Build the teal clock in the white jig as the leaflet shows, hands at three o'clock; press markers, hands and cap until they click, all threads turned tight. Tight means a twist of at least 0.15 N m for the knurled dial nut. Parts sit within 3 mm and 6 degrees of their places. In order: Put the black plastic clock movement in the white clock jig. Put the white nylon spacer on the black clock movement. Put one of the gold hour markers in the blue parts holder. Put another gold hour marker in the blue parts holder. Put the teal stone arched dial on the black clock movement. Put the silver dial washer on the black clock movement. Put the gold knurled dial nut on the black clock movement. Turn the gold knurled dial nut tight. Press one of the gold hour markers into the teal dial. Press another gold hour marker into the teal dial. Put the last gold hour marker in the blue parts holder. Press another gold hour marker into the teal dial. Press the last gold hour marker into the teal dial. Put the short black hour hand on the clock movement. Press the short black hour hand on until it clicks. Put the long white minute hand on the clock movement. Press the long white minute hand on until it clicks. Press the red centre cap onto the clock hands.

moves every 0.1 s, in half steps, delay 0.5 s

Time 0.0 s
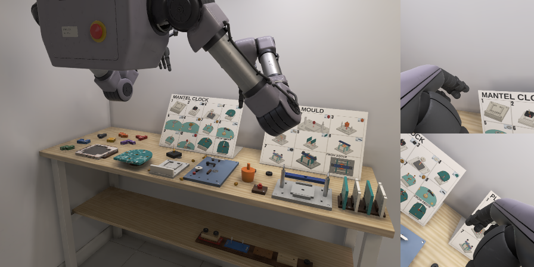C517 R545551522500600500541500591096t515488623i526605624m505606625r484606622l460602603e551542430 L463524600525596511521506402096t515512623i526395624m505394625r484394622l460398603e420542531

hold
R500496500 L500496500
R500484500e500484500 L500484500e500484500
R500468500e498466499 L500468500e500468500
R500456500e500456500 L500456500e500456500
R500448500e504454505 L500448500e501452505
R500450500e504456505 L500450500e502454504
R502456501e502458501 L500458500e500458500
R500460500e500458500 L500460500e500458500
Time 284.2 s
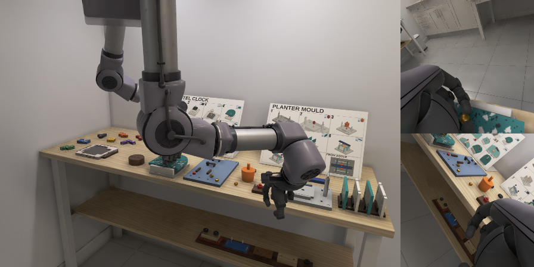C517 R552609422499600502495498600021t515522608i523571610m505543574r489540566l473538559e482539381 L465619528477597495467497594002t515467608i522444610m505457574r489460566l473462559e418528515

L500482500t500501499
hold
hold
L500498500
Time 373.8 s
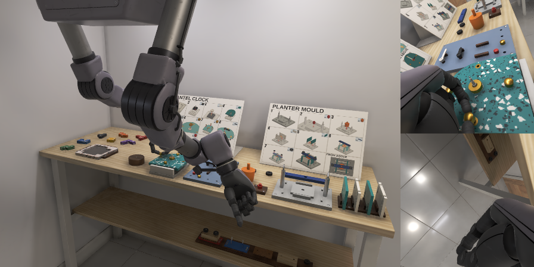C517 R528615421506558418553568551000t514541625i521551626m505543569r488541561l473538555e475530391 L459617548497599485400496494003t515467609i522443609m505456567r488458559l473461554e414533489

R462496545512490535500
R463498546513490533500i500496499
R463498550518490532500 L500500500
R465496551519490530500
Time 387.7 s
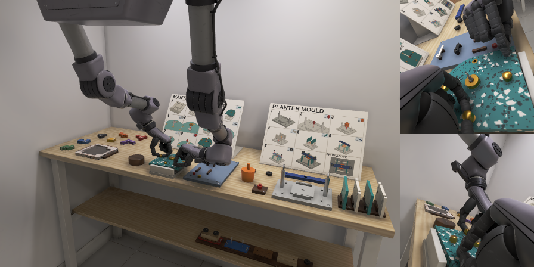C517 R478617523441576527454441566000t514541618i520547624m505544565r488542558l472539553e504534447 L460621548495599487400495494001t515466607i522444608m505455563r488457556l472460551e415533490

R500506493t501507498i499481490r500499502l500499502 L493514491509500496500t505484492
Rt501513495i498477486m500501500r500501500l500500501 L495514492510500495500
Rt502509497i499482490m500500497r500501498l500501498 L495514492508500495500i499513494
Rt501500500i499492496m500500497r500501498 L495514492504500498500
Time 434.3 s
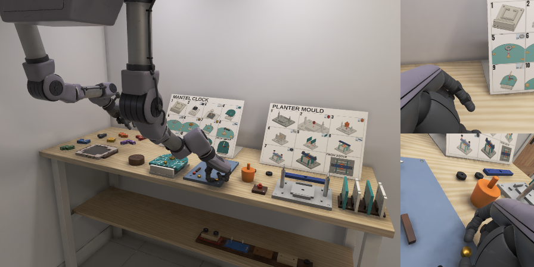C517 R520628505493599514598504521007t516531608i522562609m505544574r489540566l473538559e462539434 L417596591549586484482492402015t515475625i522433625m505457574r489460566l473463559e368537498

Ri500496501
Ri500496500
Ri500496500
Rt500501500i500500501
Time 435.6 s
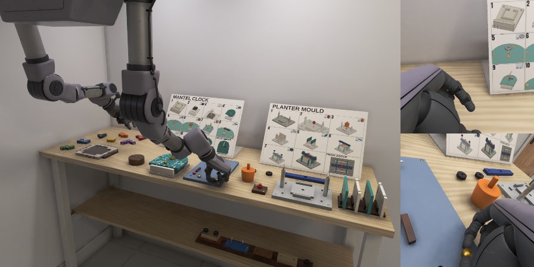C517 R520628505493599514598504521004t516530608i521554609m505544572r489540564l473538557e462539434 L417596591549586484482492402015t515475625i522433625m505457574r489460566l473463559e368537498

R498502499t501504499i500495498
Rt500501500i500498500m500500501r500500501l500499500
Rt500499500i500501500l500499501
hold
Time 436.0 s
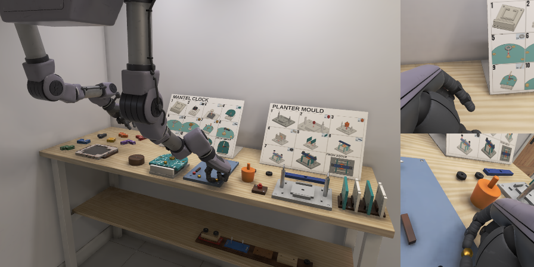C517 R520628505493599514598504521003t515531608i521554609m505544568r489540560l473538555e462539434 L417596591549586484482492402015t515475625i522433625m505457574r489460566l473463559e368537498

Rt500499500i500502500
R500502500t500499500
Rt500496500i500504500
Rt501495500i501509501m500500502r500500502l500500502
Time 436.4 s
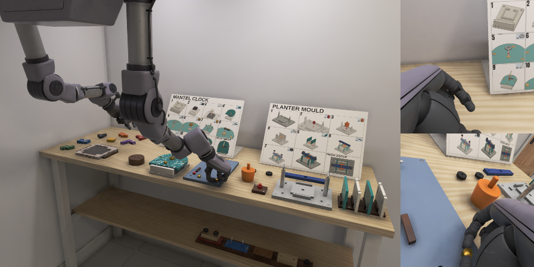C517 R520628506493599514598504521004t515530608i521554609m505544567r488541559l473538554e462539434 L417596591549586484482492402015t515475625i522433625m505457574r489460566l473463559e368537498

Ri501511501m500500504r500500504l500500503
Rt500498501i501511502m500500504r500500504l500500504
Rt500501501i501508502m500500504r500500504
R501500498t500503501i501506502l500500502
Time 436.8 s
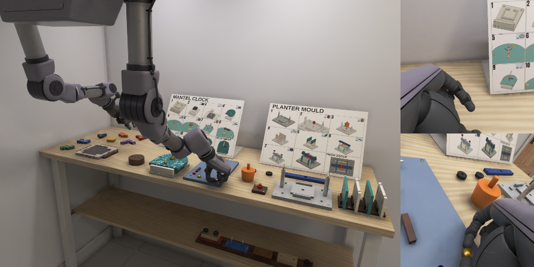C517 R520628506493599514598504521007t515528608i522555608m505544568r489540560l473538554e462539434 L417596591549586484482492402015t515475625i522433625m505457574r489460566l473463559e368537498

R502498497t500501500i500503501
Rt500504500i500498501
Rt500502499i500498499
R500504500t500505498i500495498m500500498r500500498l500500498
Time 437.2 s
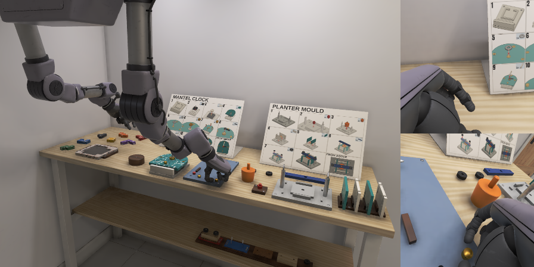C517 R520628506493599514598504521015t516524608i523565609m505544572r489540564l473537558e462539434 L417596591549586484482492402015t515475625i522433625m505457574r489460566l473463559e368537498

R498506499t500506498i499494497m500500497r500500497
Rt500505499m500500497l500500497
Ri500497500m500500497r500500497
Rm500500497r500500497l500500498
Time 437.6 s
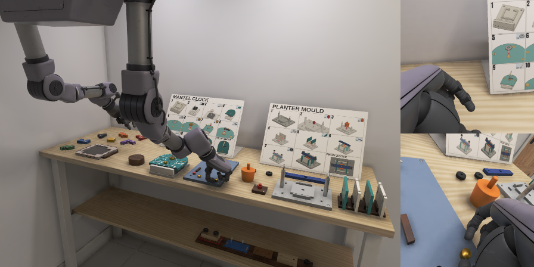C517 R520628505493599514598504521014t516527608i523567610m505544574r489540566l473537559e462539433 L417596591549586484482492402015t515475625i522433625m505457574r489460566l473463559e368537498

Rm500500497l500500498
Rt500502500m500500497r500500497l500500498
Ri500499500m500500497l500501498
Rm500500497r500501497l500501498
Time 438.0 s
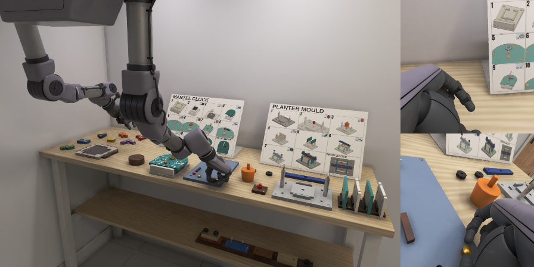C517 R520628505493599514598504521005t516532607i522561607m505544571r489540563l473537557e462539434 L417596591549586484482492402015t515475625i522433625m505457574r489460566l473463559e368537498

Rt500505499i499496500m500500497l500501498
Rr500501498l500501498
Rm500501498r500501499 L501500498t500497500i500501500
R501496498t501506499i500497499r500501499l500501499 L506502490504506498500t500494500i500504500
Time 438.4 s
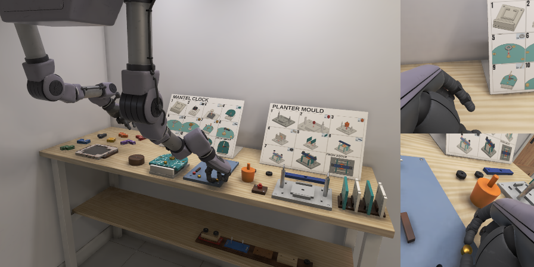C517 R520628505493599514598504521005t516533607i522560607m505544567r489540559l473537554e462539434 L417596591549586484482492402015t515475625i522433625m505457574r489460566l473463559e368537498

R501490498r500501499l500501499 L514506480508512495500
R502486501t501505499 L521510468510518495500t500495500i500505500
R501482503t501502499i500498499 L527512458512522491500t500495500i500505500
R499476502500498500500i500499500m500500502r500500502l500500502 L530514450515528490500t500495500i500505500
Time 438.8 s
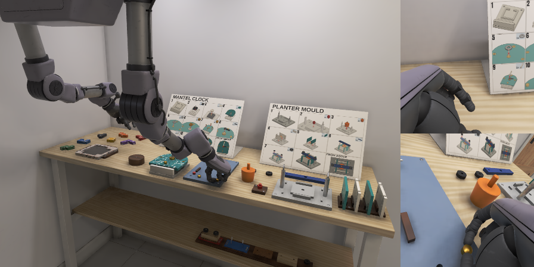C517 R520628505493599514598504521003t516534607i522558608m505544564r488541557l473539552e462539434 L417596591549586484482492402015t515475625i522433625m505457574r489460566l473463559e368537498

R495476504500494500500m500499503r500499503l500499502 L531514449516530489500t500495500i500505500
R489482510501484498500m500499503l500499503 L533514450516530489500t500495500i500505500
R485490514501474498500t500502500i500497499m500499502r500499502 L533514450516528489500t500495500i500505500
R480492518500466500500 L532514447516530489500t500495500i500505500
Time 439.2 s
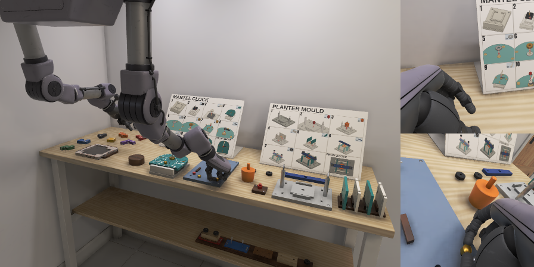C517 R520626505493599514598504521002t515535608i522558608m505545563r488543556l472540551e461538432 L420598586550585484472499404006t515468625i522438626m505457574r489460566l473463559e367538494

R478494522500462500500 L534514448519530488500t500495500i500505500
R477492523502462501500 L534514448519530488500t500495498i499505498m500500499r500500499
R478494522502462501500 L534514448516530489500t500493497i499507497m500500497r500500497l500500498
R478492522501462498500t501504499 L534514448516530489500t501494498i500506498
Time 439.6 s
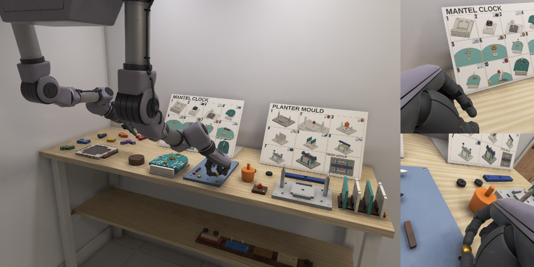C517 R518622506492599514596503529002t516535608i522559609m505544566r488542558l473539553e459538430 L427601575553583483452513413000t515462625i521444626m505457574r489460566l473463559e366538490

R477492523501462498500t501503499 L534514448516532489500t501495499m500500497r500500497l500500497
R478492522502462501500 L532514447516532489500m500500497r500500497
R478492522502462501500 L533514450516530489500m500500497r500499498l500499498
R478492522500462500500t501504498i500497498 L534514448516530489500
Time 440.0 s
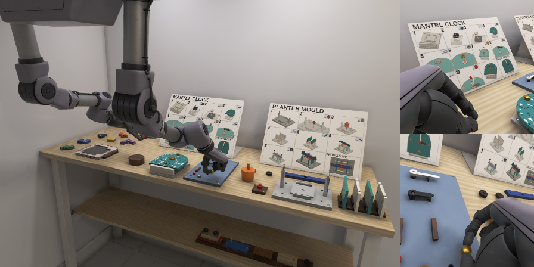C517 R513620511489599511584503554002t515534608i522558609m505544566r488541559l473539554e458538430 L435604564556581482436528428000t515458625i521448626m505457574r489460566l473463559e366538488

R478494522500462500500i500496498m500501499r500501499l500500499 L534514448516530489500r500499499
R479494523500462500500t501505498m500501498r500501498l500501498 L533514452517530491500i500504498
R478492522500462500500t501505498i500495498 L533514450517530491500
R478492522502462501500t501506497m500500498r500501498l500501498 L529512456515526490500
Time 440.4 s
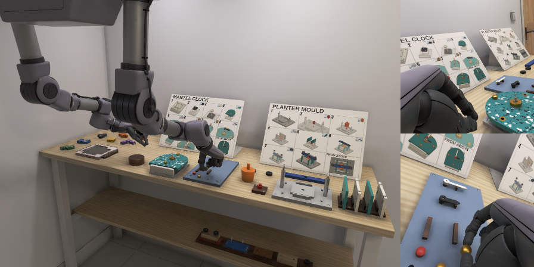C517 R508619515487599509566502575002t515534608i522559609m505544566r488541559l473539554e458538431 L442607553558579480425542448000t514458625i521449626m505457570r489460562l473463556e369538489

R476492521502462501500i499494497 L524512461512522491500t501496498
R479494520500462500500m500500498 L517516475508516495500
R478494522500462500500t502506498r500500499 L509520485504510498500
R478492522502462501500 L505514496
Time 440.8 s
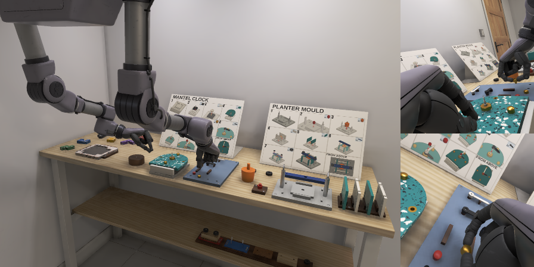C517 R503617520486599505539502592002t515535608i522558609m505545565r488542558l472540552e460538433 L450610540559577476420554475000t514458625i521448626m505457568r488459560l473462555e374537491

R476492521502464501500
R477494519500464500500 Li500504499
R478494522500462500500t501505498i499495497
R478492522500462500500
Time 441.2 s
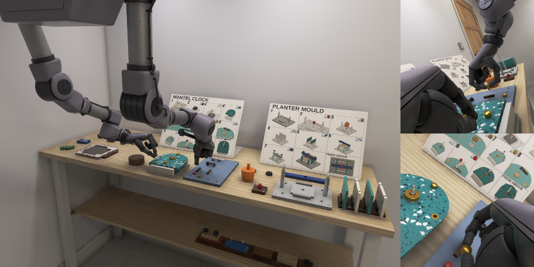C517 R498616524485599501515501599002t515535608i522558609m505545563r488543556l472540551e463539437 L454613534559576474420558488000t514458624i521448625m505457568r488459560l473462555e378536496

R477492523500462500500t501506498i499494497
R477496523502464501500t502505498i500495497
R478500522502464501500t502503499i500497498m500500501
R480506518500466500500t502502499i500497499m500500502r500499502l500499501
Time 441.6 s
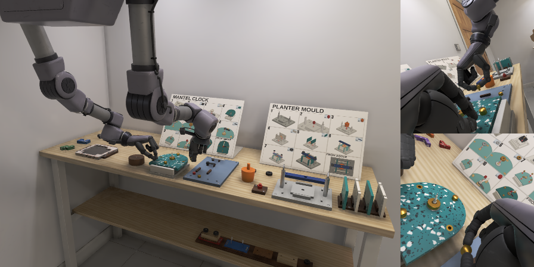C517 R493614529486599498487500599002t515535608i522558609m505545562r488543556l472540551e466538443 L454614534559576474420559489000t514458624i521448626m505457568r488459560l473462555e379536498

R482510515500472500500t501503499m500500503r500499503l500499502 Lt501497499i500503499
R487518511500480500500m500500503
R493522508500488500500t500503499l500500502
R498514503r500500501
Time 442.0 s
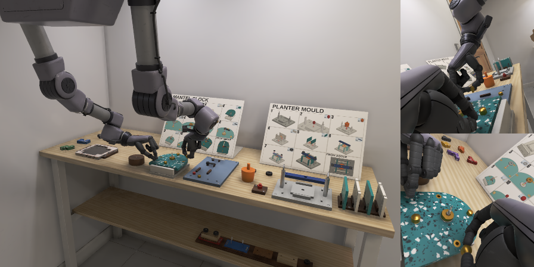C517 R488613533487599495460499592002t515535608i522558609m505545562r488543556l472540551e468537452 L454614534559576474420559489000t514458624i521448626m505457568r488459560l473462555e379536497

R500506500m500499501
hold
hold
R502502501499500502500i500496498 L498504499
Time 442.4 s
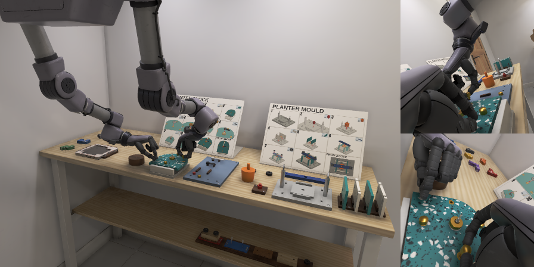C517 R485616536488599493444499583002t516535608i522559609m505544566r488542558l472539553e470535459 L454614534559576474420559489000t514458624i521448626m505457568r488459560l473462555e379536497

R504506500t502504498m500501499l500500499 L498510499
R504506500t502505498i500495497m500501498r500500499 L498512499
R500506500r500500498l500500498 L497510501
R499506497m500500498 Lt500497499
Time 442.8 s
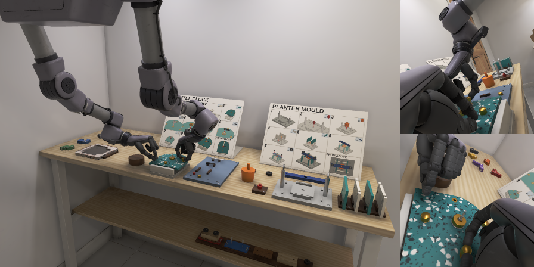C517 R485618537489599493443499582002t515535608i522558609m505544567r488542559l472539554e470535460 L454614534559576474420559489000t514458624i521448626m505457568r488459560l473462555e379536497

R500506496r500501498 Lt500493497i499510496
Rt501506498i500494497m500500498l500501499 Lt501487494i499516492m500499498r500500499l500499499
Rt501507498i499493497 L501504498t501487494i499517492m500500497r500499497l500499498
Rt501508497i499492496 Lt501495498i500507497m500500497
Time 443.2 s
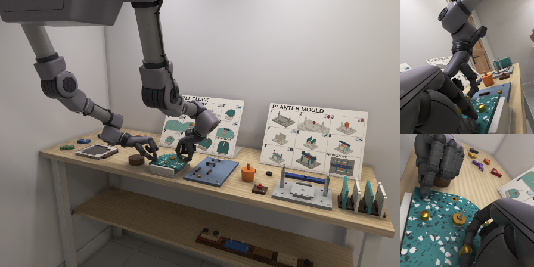C517 R485618537488599493443499582002t516535608i522558609m505545566r488542559l472539553e471534461 L454616534560576474420559489000t515457624i521448626m505457568r488459560l473462555e379535500

Rt501509497i499491496 Lt501502500i500501500m500500497r500499497l500499498
Rt502511495i499489494 L498502499m500499499r500500499l500500499
R500506496t503513494i499487492 L495508497m500500501r500501501l500501500
R499508495r500500499 L493512496t501498499i500506498m500500503r500501503l500501502
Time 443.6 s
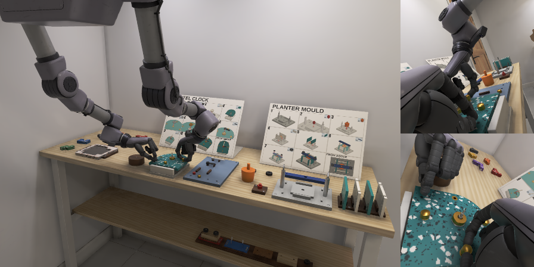C517 R485619537488599493443499582002t516535608i522558609m505545564r488543556l472540551e471534461 L454616534560576474420559489000t514455622i521449625m505456567r488459560l473461555e379535501

R500510493500500500500i499486492 L493512496t502491496i499515493
R501510491 Lt502485492i498523487m500500499r500499500l500499500
R501510491 Lt502487493i498522488r500499498l500499498
Lt502495497i499513494m500500497
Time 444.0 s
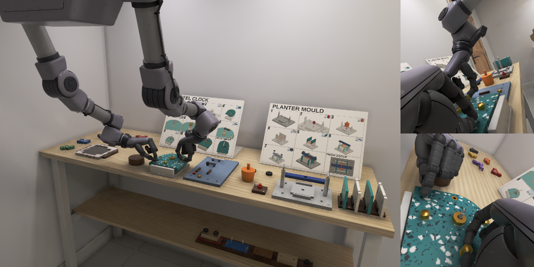C517 R485619537488599493443499582000t515536607i522559609m505545563r488543556l472540551e471534461 L454616534560576474420559489000t514455622i521447626m505456565r488458557l472460552e379535501

Lt503497499i499510496m500499497r500499498l500499498
Lt502515504i500493502m500500509r500502509l501502507
R501508494500500500500 Lt502511505
R501508491504500505500 L497504498i500496501
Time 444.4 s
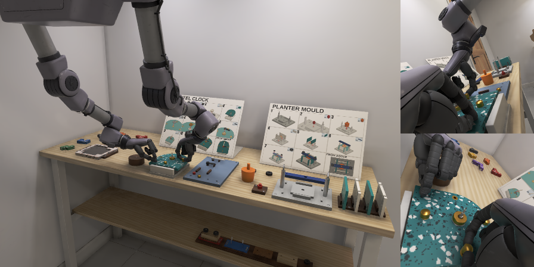C517 R485619537487599493443498582000t515537606i522559609m505545563r488543555l472540551e471534461 L453618533560576474420559489000t512450619i521449625m505456566r488458559l472461554e379534502

R501510491507500509500t503511497 L493508496t501510505m500500503r500500502
R502510489510500511500 Lt501509504i500501500
R503512490512500514500 Lt501509504
R502512489511500513500 Li500502499
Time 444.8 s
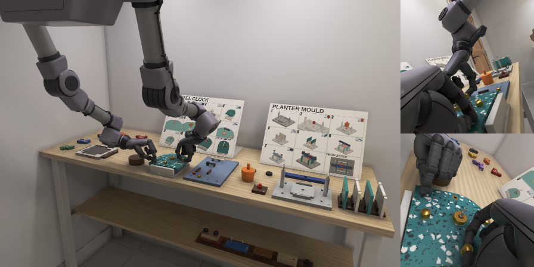C517 R485620537487599493443498582000t515537606i522559609m505545563r488543555l472540551e471534461 L453618534560576474420559489000t513452619i521447626m505456568r489459561l473462555e380534503

R501512491508500510500 Lt500509504
R499512490506500506500
Lt500509504
Lt500509504
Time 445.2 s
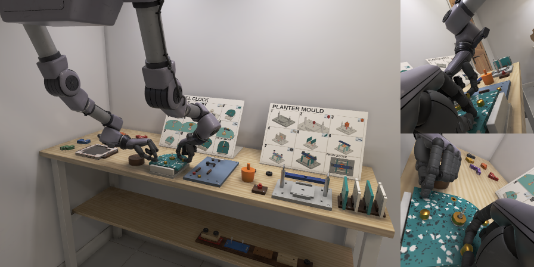C517 R485620537481598500443489582000t515537607i522559609m505545563r488543555l472540551e476534460 L453618534560576474420559489000t515451620i521443627m505456574r489460566l473462559e380534503

Li500502500
Ri499484490 Lt500509504
R499512490501500498500t503512496i499483489 Lt500508504
R497512489505500496500 L497508493t500510503i500505498
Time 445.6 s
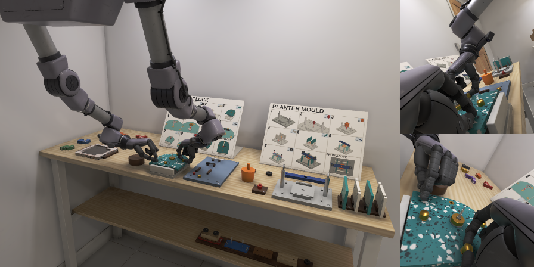C517 R485620537475597506444481581000t515537606i522559609m505545563r488543555l472540551e478534459 L453618534560576474420559489000t515450620i521443626m505456574r489460566l473462559e379534503

R497512489508500495500 Lt501502500i499516494m500500498r500500498l500500499
R497514489507500497500 Lt501493495i498526488m500500497r500500497l500500497
R497514489504500498500 Lt502487492i497530484m500500497r500500497
Lt501494497i498521491m500500497r500500497
Lt502498499i499515493m500500497r500500497l500500498
Lt502503502i499510497m500500497l500500498
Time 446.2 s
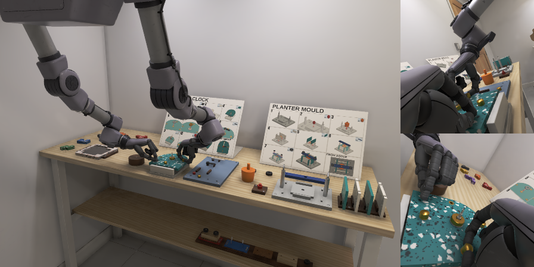C517 R485620537477597508444480580000t515537606i522559609m505545563r488543555l472540551e477535457 L453618534560576474420559489000t515449620i521442627m505456574r489460566l473462559e379534504

R498512492 Lt502506503i499506498m500500497r500499498l500499498
R500510493t503510498i499485490 Lm500500499r500499500
R500506496 Li499509497m500500501l500499501
R499504497t503508499i499486491 L500500496t501503502i499510496r500500501l500500501
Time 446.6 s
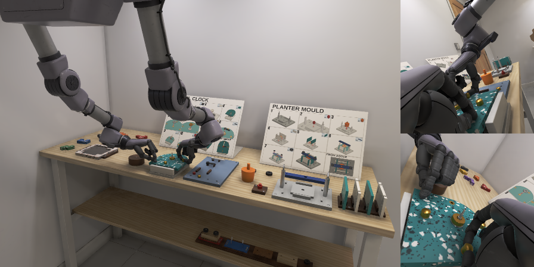C517 R485620537478597511444478580000t515538606i522559609m505545563r488543555l472540551e477535456 L453618534560576474420559489000t513449619i521447625m505456570r489460562l473462556e380534504

R499502497t502506499i499489493 L504494498t502502502i499512495
Rt501502499i500496498 L502494497t502499501i499513495m500500499r500500499l500500499
R499504497t500500499i500501500 L501498498t503497500i499512495
Rt500500499 Lt503495499i499513495m500500498
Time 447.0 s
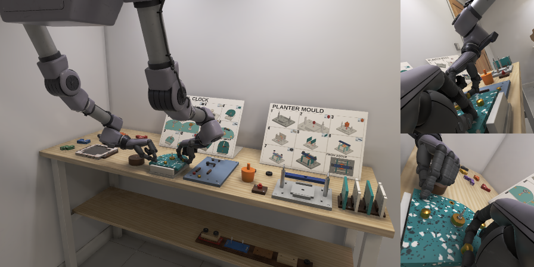C517 R485620537478597511444478580000t515537606i522559609m505545563r488543555l472540551e477535456 L453618534560576474420559489000t514450619i521445626m505456567r488459560l473462554e380534504

Ri500501500 Lt503494498i499514494r500500499l500499499
Rt500499500 Lt503493497i499515493m500499498r500499498l500499499
Rt500496501i500502500 Lt504492497i499516492l500499498
Rt500492502i501506500m500499503r500499503l500499502 Lt503499500i499509496m500500497r500499497l500499498
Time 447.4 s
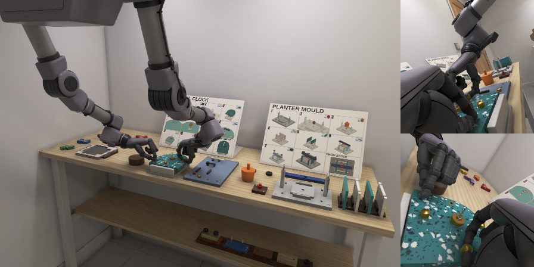C517 R485620537478597511444479580001t515536607i522559609m505545563r488543555l472540551e477535456 L454617534559576474420559489000t513453621i521448625m505456568r488459560l473461555e379535501

Rt500489502i501507500m500500506r500499505l500499504 Lt503505501i500502499m500500497
Rt500488503i500504500m500500506r500499506l500499504 Lt502505501m500501500r500501500l500501500
R500500500t500490503m500500506r500499505l500499505 Li500503499m500500502r500501502l500501502
Rt500492503i500499500m500500505r500499505l500499504 Lt501504501i500503499m500500503r500501503
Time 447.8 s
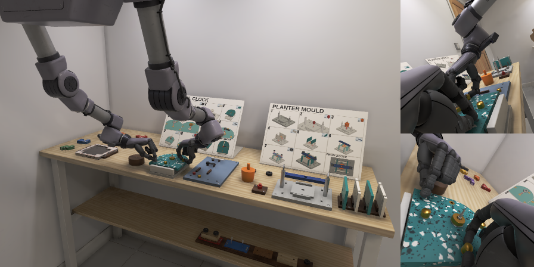C517 R485620537478597511444479580002t515536606i522561609m505545563r488543555l472540551e477535456 L454617534559576474420559489000t513452621i521449625m505456566r488458559l472461553e379535501

Rm500499504r500499504l500499503 Lm500500503
Rt500502500m500500503r500499503l500499502 Lr500500502
Rt500505499 Lt501504501l500501501
hold
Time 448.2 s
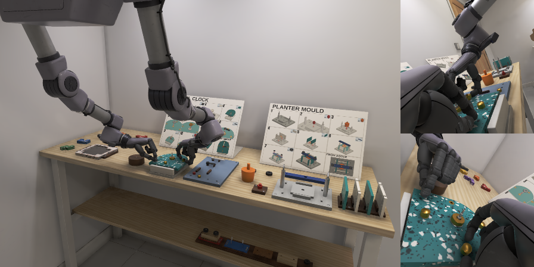C517 R485620537478597511444479580015t516526607i523567609m505544570r488541562l473539556e477535456 L454617534560576474420559489000t513454621i521447625m505456565r488458557l472461552e379535501

R498502499 Li500502499
R497504498 L498500499
Rt500501500 Li500502500
hold
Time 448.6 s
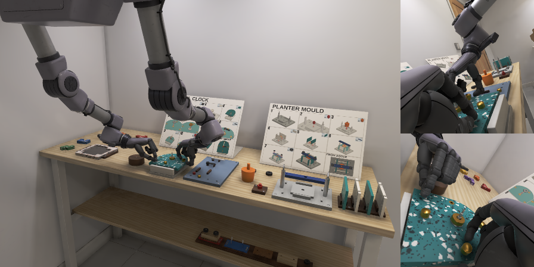C517 R485620537478597511444479580018t516522609i523566609m505543574r489540566l473538559e477535456 L454617534559576474420559489000t513454621i521447625m505456567r488459560l473461554e379535501

L500500500
Lt501504501i500502499
hold
Rt500501500
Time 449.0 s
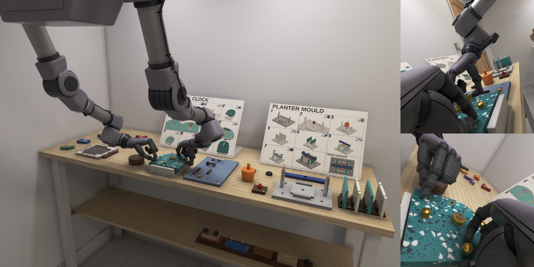C517 R485620536478597511444479580015t515526608i523566609m505544574r489540566l473538559e477535456 L454617534559576474420559489000t513455620i521448625m505456568r488459560l473462555e379535501

hold
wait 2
R497490501
R497478501t501502499
R499472502
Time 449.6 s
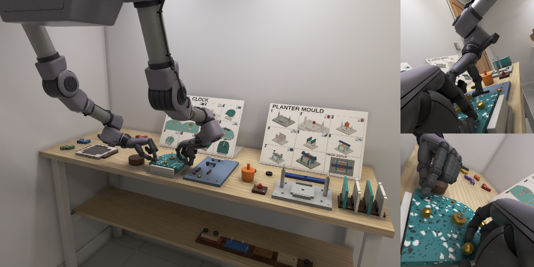C517 R485620536478597511444479580014t515526609i523566609m505544574r489540566l473538559e477535456 L454617534559576474420559489000t513456620i521448625m505456568r488459560l473462555e379535501

R500472500t501501500
R500482500t500499500
hold
hold
hold
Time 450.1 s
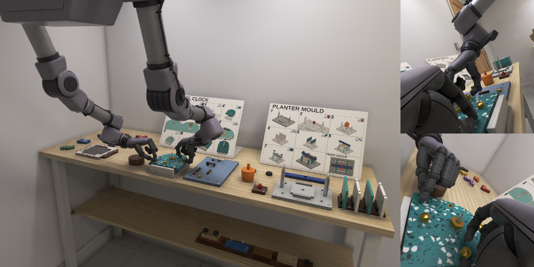C517 R485616537478597511444479580013t516527608i523566609m505544574r489540566l473538559e475536454 L454617534559576474420559489000t513456620i521448625m505456568r488459560l473462555e379535501

hold
hold
hold
R503500499
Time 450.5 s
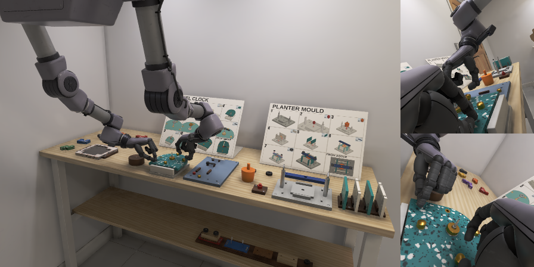C517 R485614537478597511444479580014t516526608i523566609m505544574r489540566l473538559e475536453 L454617534559576474420559489000t514456620i521448625m505456568r488459560l473462555e379535501

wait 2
Lt501500501i500504499m500500501
Lt500503502i500501500m500500501
Rt500499502i500501503m500500501
Rt499494508i501509510m500501511 Lt500503501
Rt499480515i502524516m500509531
